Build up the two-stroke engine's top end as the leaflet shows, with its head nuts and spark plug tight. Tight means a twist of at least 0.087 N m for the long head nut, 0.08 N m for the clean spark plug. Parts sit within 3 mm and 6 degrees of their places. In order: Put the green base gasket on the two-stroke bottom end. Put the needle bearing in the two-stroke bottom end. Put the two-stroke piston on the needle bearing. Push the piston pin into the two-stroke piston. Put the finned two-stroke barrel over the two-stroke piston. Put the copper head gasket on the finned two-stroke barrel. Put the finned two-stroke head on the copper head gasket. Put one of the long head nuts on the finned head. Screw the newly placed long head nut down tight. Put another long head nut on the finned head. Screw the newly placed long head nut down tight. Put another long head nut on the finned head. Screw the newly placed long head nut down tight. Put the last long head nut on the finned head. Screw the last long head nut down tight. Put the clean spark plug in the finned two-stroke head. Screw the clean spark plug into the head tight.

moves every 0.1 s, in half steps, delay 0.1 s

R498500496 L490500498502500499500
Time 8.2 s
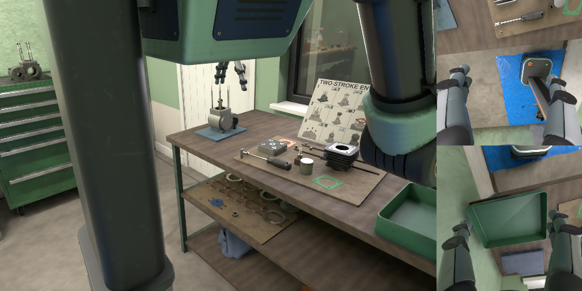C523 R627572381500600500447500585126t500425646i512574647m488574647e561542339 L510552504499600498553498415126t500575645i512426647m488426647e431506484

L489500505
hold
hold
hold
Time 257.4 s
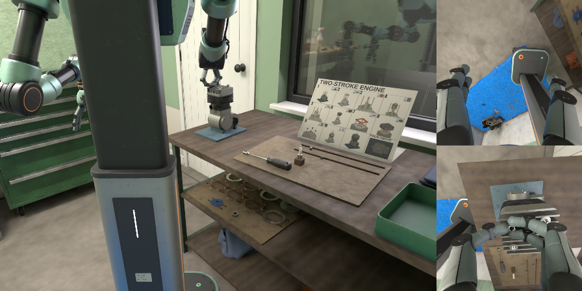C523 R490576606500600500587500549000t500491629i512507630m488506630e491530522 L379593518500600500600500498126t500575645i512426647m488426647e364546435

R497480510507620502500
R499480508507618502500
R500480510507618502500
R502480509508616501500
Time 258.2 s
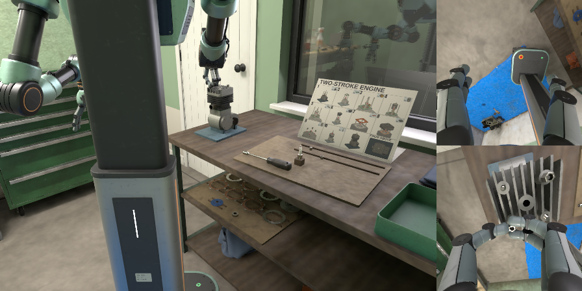C523 R490576607500600500541500409000t500491629i512507630m488506631e492529523 L379593518500600500600500498126t500575645i512426647m488426647e364546435

Rt500493500i500507500m500507500
R498480504507502500500i500507500m500507500
Rm500506500
Rm500502500
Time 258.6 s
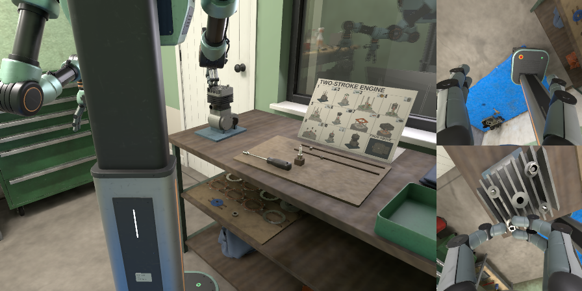C523 R490576607500600500532500405011t500485629i512513630m488513631e492529523 L379593518500600500600500498126t500575645i512426647m488426647e364546435

hold
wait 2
R497482502
hold
hold
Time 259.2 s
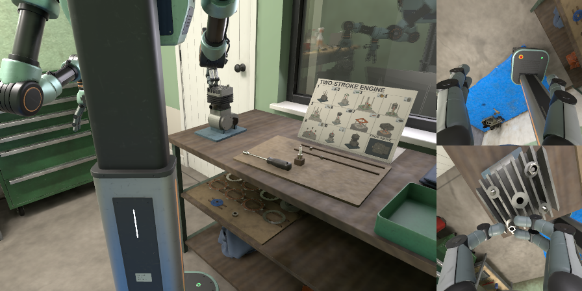C523 R490576607500600500532500405014t500484629i512515630m488515631e492529522 L379593518500600500600500498126t500575645i512426647m488426647e364546435

hold
R496480505507452500500
R495480504508404497500
R494480502508382497500
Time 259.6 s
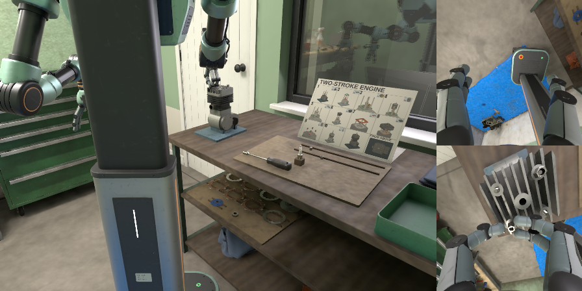C523 R490576607500600500561500421014t500484629i512515630m488515631e492529522 L379593518500600500600500498126t500575645i512426647m488426647e364546435

R494482502506380498500
R496482501506378498500
R498482501507380500500
R500482500507380500500
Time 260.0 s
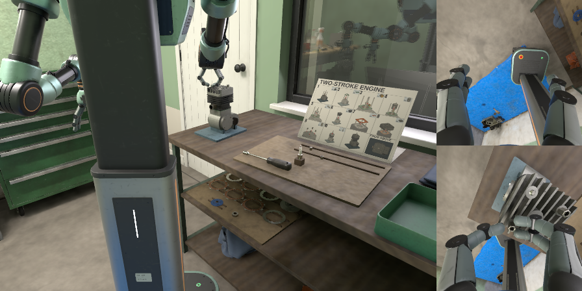C523 R490576606500600500600500495014t500484629i512515630m488515631e491530522 L379593518500600500600500498126t500575645i512426647m488426647e364546435

R500482500506378498500
R500482500506380498500
R500484500506386498500
R504484502506382498500
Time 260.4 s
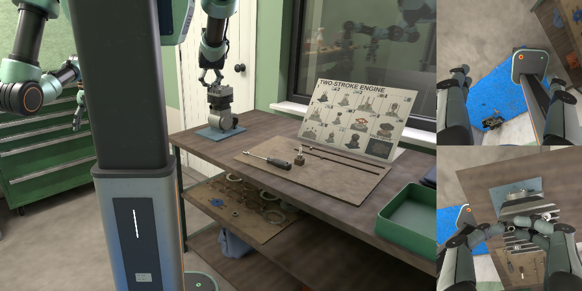C523 R490576606500600500568500573014t500484629i512515630m488515631e492530521 L379593518500600500600500498126t500575645i512426647m488426647e364546435

R504482505506382498500
R502482506507380500500
R500480507507380500500
R502480509509380498500
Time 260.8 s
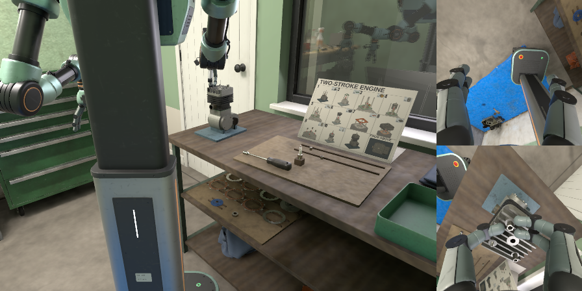C523 R491576606500600500490500599014t500484629i512515630m488515631e492530522 L379593518500600500600500498126t500575645i512426647m488426647e364546435

R498480511508378497500
R496480511508380497500
R494478512508382497500
R493478510509380498500
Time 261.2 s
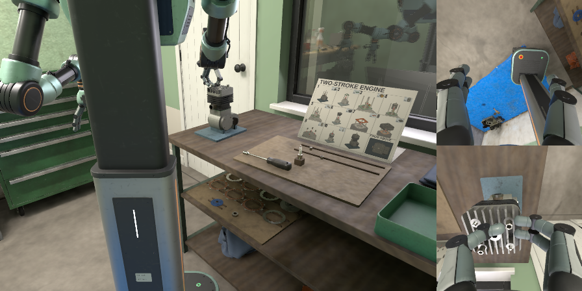C523 R491576607500600500417500556014t500484629i512515630m488515631e492529523 L379593518500600500600500498126t500575645i512426647m488426647e364546435

R492478509509380498500
R492480506508378497500
R494480505508382497500
R492480503506378498500
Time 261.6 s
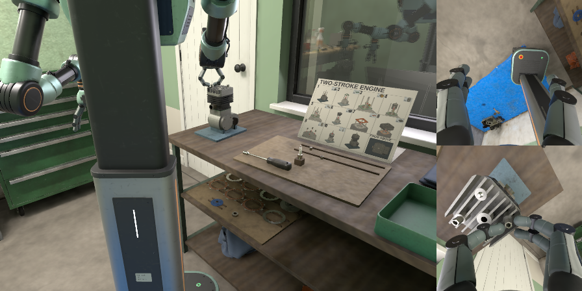C523 R490576608500600500404500472014t500484629i512515630m488515631e492529523 L379593518500600500600500498126t500575645i512426647m488426647e364546435

R491480502506380498500
R493480500509380498500
R494480499509386498500t500504500i500497500m500497500
R497480500509418498500t500506500i500495500m500495500
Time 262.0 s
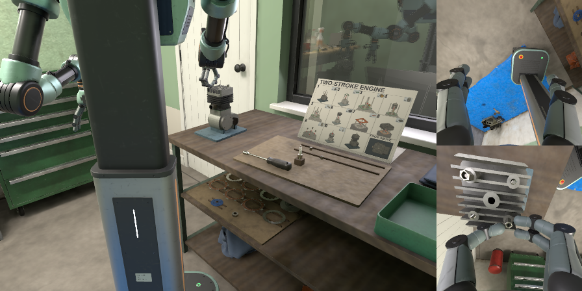C523 R489576607500600500459500409012t500485629i512514630m488514631e491529522 L379593518500600500600500498126t500575645i512426647m488426647e364546435

R498480504507460500500m500495500
R498482504507486500500t500499500i500495500m500495500
R498482504i500501500m500495500
Ri500500499m500495500
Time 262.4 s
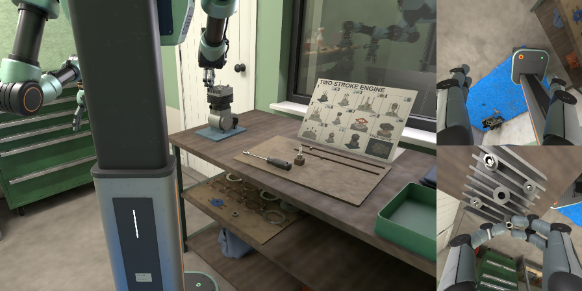C523 R489576607500600500476500403006t500487630i512511631m488508631e491530522 L379593518500600500600500498126t500575645i512426647m488426647e364546435

Rt500503499i500497499m500499499
Rt500509495i500492496m500495496
Rt500510494i500491496m500495496
R499480506507522500500t500508495i500492496m500496497
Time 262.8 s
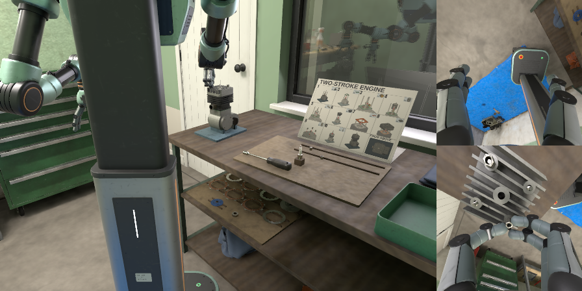C523 R489576607500600500476500403001t500489629i512511631m488503628e491530522 L379593518500600500600500498126t500575645i512426647m488426647e364546435

R499480508506566501500t500508495i500490496m500498499
R499480508506602501500m500499500
R502480509508616501500t500508495i500489495m500498500
R503478508508620501500t500510494i500488494m500497499
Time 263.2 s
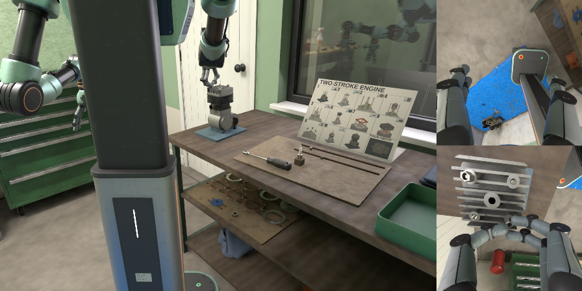C523 R490576608500600500423500437000t500490629i512511631m488501627e491529523 L379593518500600500600500498126t500575645i512426647m488426647e364546435

R502478506507618502500t500512492i500486492m500496498
R504478505507620502500t500514491i500485491m500495497
R502480503508620501500t500515489i500483489m500494496
R501480502508618501500t500517487i500481488m500493495
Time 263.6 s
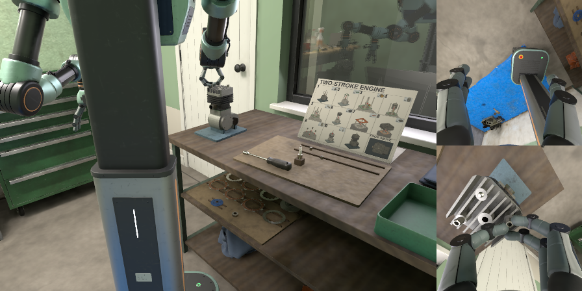C523 R491576608500600500402500519000t500490629i512511631m488499627e492528523 L379593518500600500600500498126t500575645i512426647m488426647e364546435

R500480503508618501500
R498480501507620502500t500518487i500480487m500492495
R497480500510622503500
R497482500508618501500
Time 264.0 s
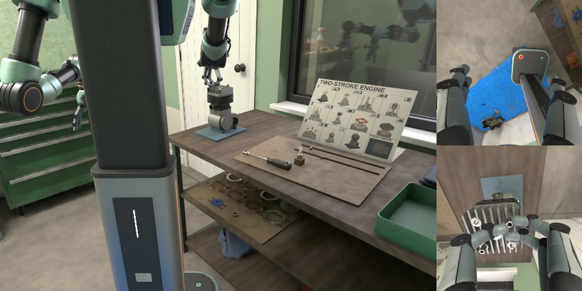C523 R492576607500600500450500587000t500490629i512511631m488498627e493529523 L379593518500600500600500498126t500575645i512426647m488426647e364546435

R494482499507620502500
R494484499507618502500
R493484500508618501500
R493484500507618500500
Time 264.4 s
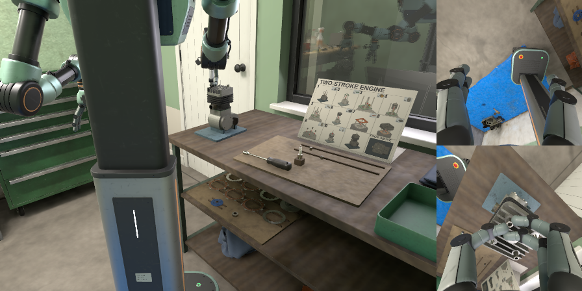C523 R492576605500600500534500594000t500491629i512511631m488498627e493531521 L379593518500600500600500498126t500575645i512426647m488426647e364546435

R491486502506620501500
R491486502506620501500
R491486502506622501500
R491486504506618501500
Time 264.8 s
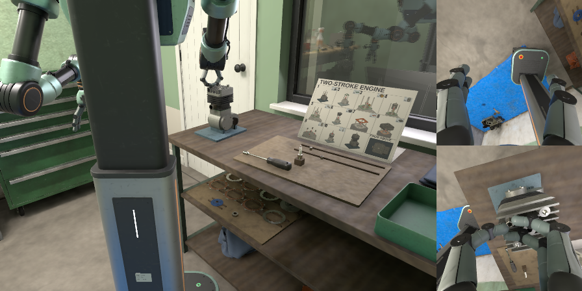C523 R491576604500600500594500534000t500491629i512511631m488498627e492531521 L379593518500600500600500498126t500575645i512426647m488426647e364546435

R491486504506616501500
R492486506507614500500
R493486508507612500500
R495486506507614502500
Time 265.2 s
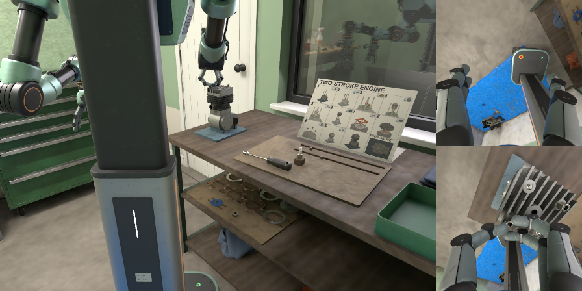C523 R490576605500600500588500452000t500491629i512511632m488498627e491531521 L379593518500600500600500498126t500575645i512426647m488426647e364546435

R496486508507616502500
R496486508506608501500t500512493i500485492m500496497
R498484507506568501500t500503498i500496498m500499499
R498484504506532501500t500499500i500501500m500501500
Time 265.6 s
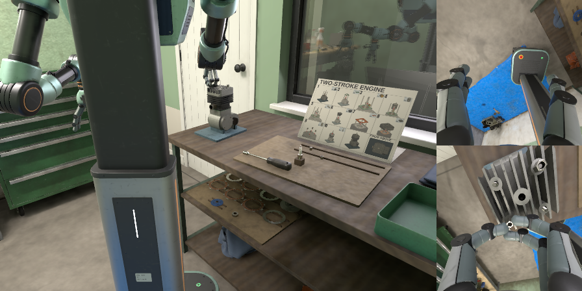C523 R489576606500600500536500407000t500491630i512511632m488498627e491530522 L379593518500600500600500498126t500575645i512426647m488426647e365546435

Rt500497500i500503500m500503500
Rt500496500i500504500m500504500
Rt500495500i500505500m500507501
Rt500495500i500503499m500512502
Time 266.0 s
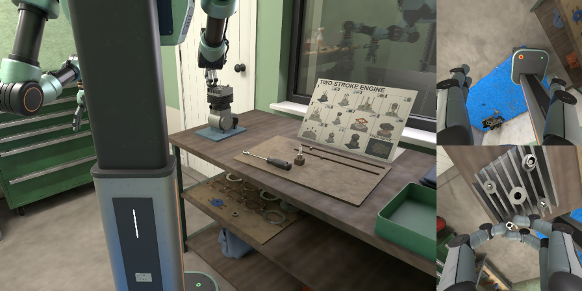C523 R489576606500600500532500405006t500486630i512515632m488502627e491530522 L379593518500600500600500498126t500575645i512426647m488426647e364546435

R497484502t500498500i500500499m500511502
Rm500508502
R497484502507486500500i500498500
R498484501507444500500m500502501
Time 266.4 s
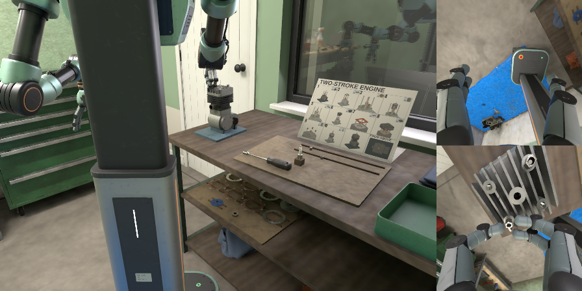C523 R489576606500600500535500406013t500484630i512515631m488513630e491530521 L379593518500600500600500498126t500575645i512426647m488426647e364546435

R502484499506406498500i500499500
R503484498506390498500
R502486499506388498500
R503486500506384498500
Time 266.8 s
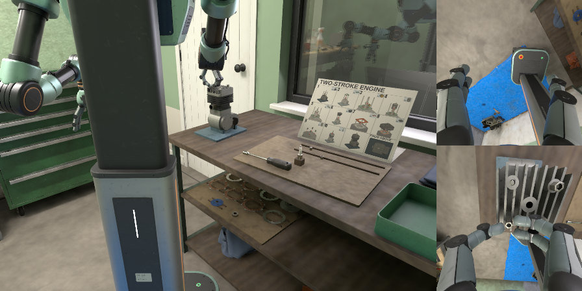C523 R490576605500600500589500454013t500484630i512515631m488514630e491531521 L379593518500600500600500498126t500575645i512426647m488426647e364546435

R503486500506384498500
R502486503504384499500
R502486503504386499500
R504484505506384498500
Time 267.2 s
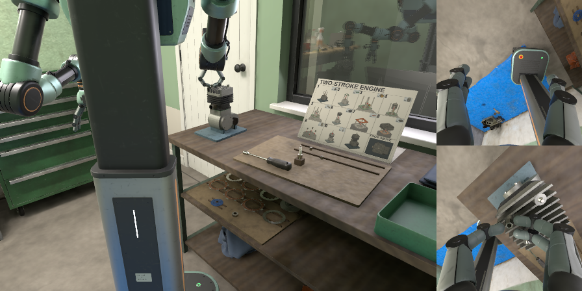C523 R491576605500600500593500535013t500484630i512515631m488514630e492531521 L379593518500600500600500498126t500575645i512426647m488426647e364546435

R502484506506382498500
R500484507506380498500
R499482508507378500500
R500482510509378498500
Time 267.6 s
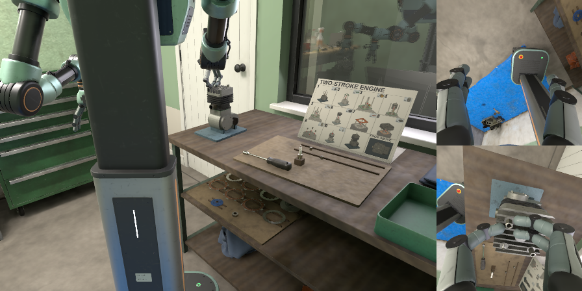C523 R492576606500600500534500594013t500484630i512515631m488514630e493530522 L379593518500600500600500498126t500575645i512426647m488426647e364546435

R498480511508378497500
R496480511508382497500
R494478512509382498500
R496478511509382498500
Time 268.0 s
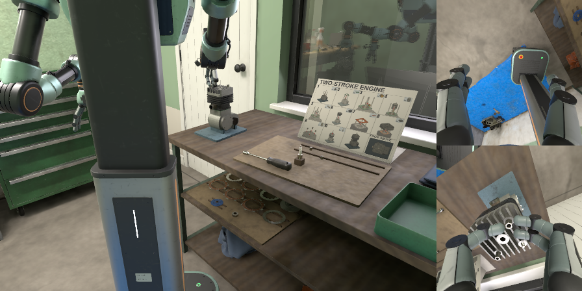C523 R492576607500600500450500587013t500484630i512515631m488514630e493530522 L379593518500600500600500498126t500575645i512426647m488426647e364546435

R494478509508380497500
R493480508508380497500
R490480507508380497500
R490478507508380497500
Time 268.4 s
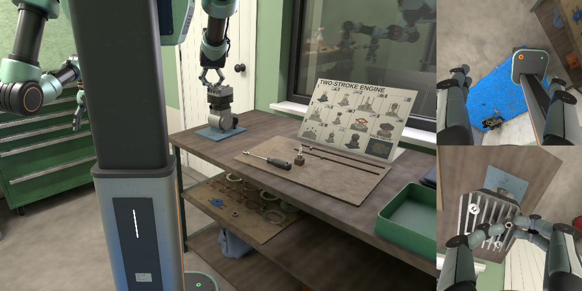C523 R491576608500600500402500518013t500484630i512515631m488514630e492529523 L379593518500600500600500498126t500575645i512426647m488426647e364546435

R491478504508378497500
R492478503509380498500
R493480500507382500500
R493480500506380498500
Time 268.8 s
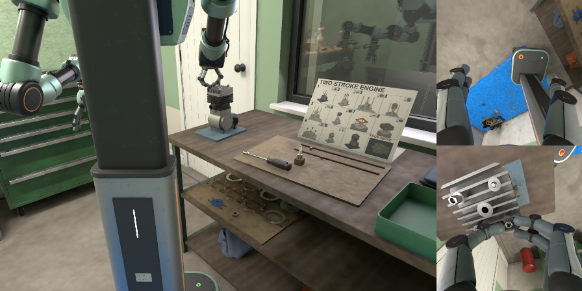C523 R490576607500600500424500435013t500484630i512515631m488514630e492529523 L379593518500600500600500498126t500575645i512426647m488426647e364546435

R494482499508384497500t500503500i500497500m500498501
R496480501509416498500t500505500i500495500m500495501
R497480502507454500500t500505500i500495500m500495500
R498480504507484500500t500504500i500494500m500494500
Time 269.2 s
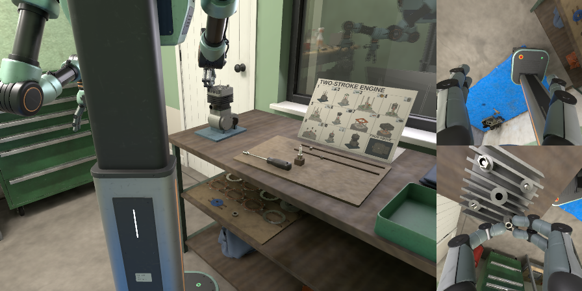C523 R489576607500600500475500403006t500488630i512511631m488510631e491530522 L379593518500600500600500498126t500575645i512426647m488426647e364546435

Rt500499500i500499500m500494500
Rt500501498i500497498m500499499
Rt500508494i500492495m500495496
Rt500514491i500488492m500492493
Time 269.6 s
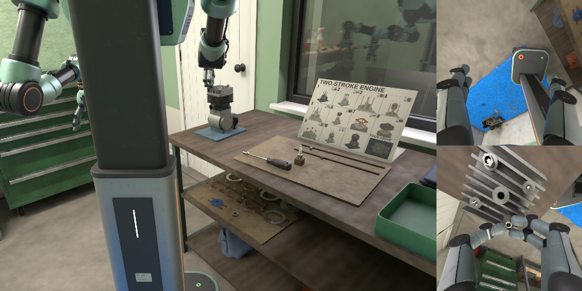C523 R489576607500600500476500403003t500488629i512510631m488506630e491530522 L379593518500600500600500498126t500575645i512426647m488426647e364546435

hold
Rt500511493i500488493m500496498
R500482503t500508495i500489494m500500501
hold
Ri500488494
Rt500511493i500487493m500498499
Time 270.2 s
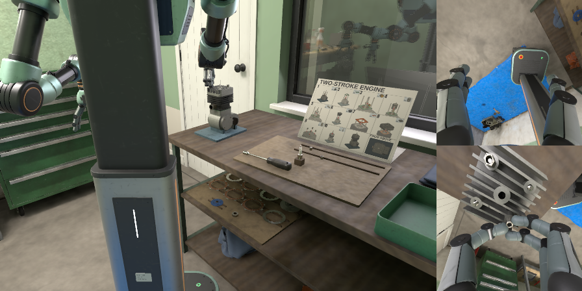C523 R489576607500600500476500403000t500490630i512511632m488501627e491529522 L379593518500600500600500498126t500575645i512426647m488426647e364546435

Rt500512491i500485491m500497498
R501482504507518500500t500515489i500483490m500495497
R500482507507562500500t500516487i500481488m500494496 L492504496
R502480509507602502500t500517487i500480488m500494496
R503480508507618502500t500518486i500479487m500493495
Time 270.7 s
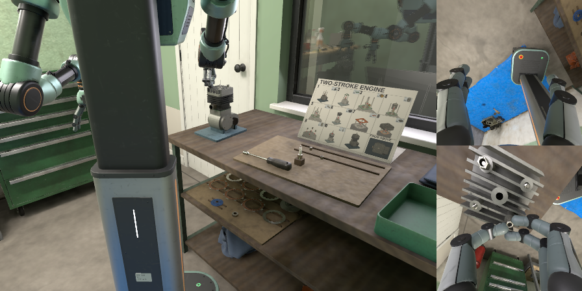C523 R489576607500600500450500414000t500490630i512512632m488499626e491529523 L379593518500600500600500498126t500575645i512426647m488426647e365546435

R503480508507620502500m500493496
R502480506507620502500i500478487
R504478505508618501500
R502480503508620501500
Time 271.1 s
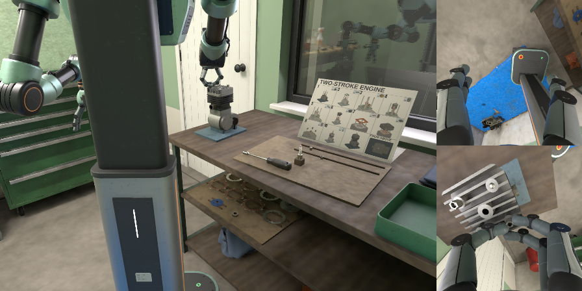C523 R491576608500600500402500483000t500491630i512512632m488498626e492529523 L379593518500600500600500498126t500575645i512426647m488426647e365546435

R502480503508620501500
R501480502507618502500
R501480502507622502500
R500482500507620502500
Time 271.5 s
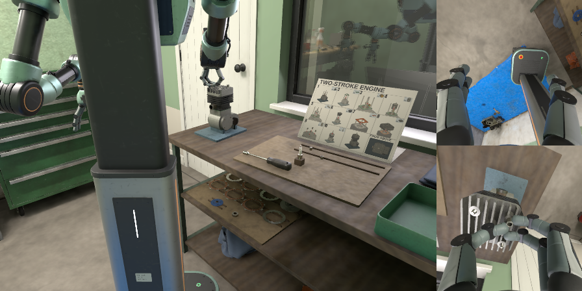C523 R492576607500600500424500565000t500491630i512512632m488498626e493529523 L379593518500600500600500498126t500575645i512426647m488426647e365546435

R497482500508620501500
R497482500508618501500
R496484501508616501500
R494484499507620502500
